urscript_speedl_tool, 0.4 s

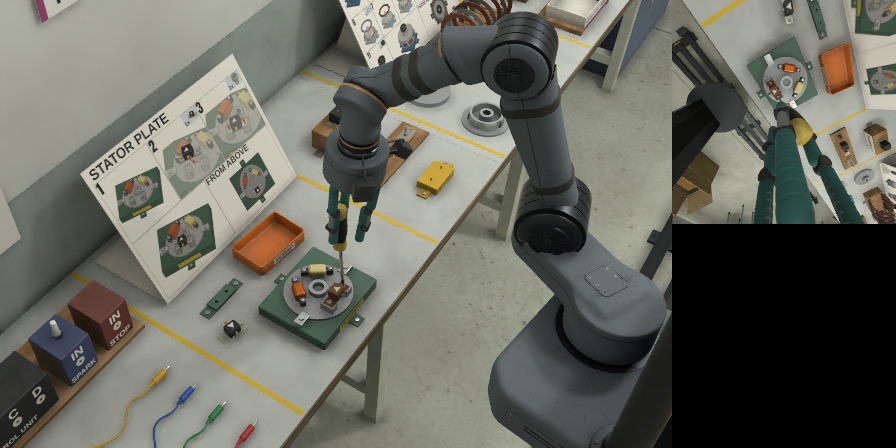R 23 1064 970, -8 100 2, -94 -8 33, 38. Base. Camera 1274, 0 73 68, 100 -1 0

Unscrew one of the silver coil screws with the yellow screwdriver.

speedl(in_tool([-0.001, 0.007, 0.002, 0.00, -0.16, 2.06]), a=5)
rq_move(212)
set_base([0.000, 0.000, 0.000])
